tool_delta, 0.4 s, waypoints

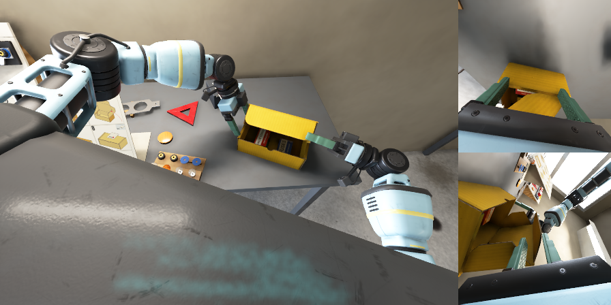R 232 424 342, -91 -7 41, -25 -69 -67, 31. L 47 503 474, 36 92 -14, 37 0 93, 99. Base. Head 21 56. Camera 585, 0 83 56, 100 0 0

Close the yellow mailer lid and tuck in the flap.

R496518466503505509512 L504499507499502500500 B500500500 E502499
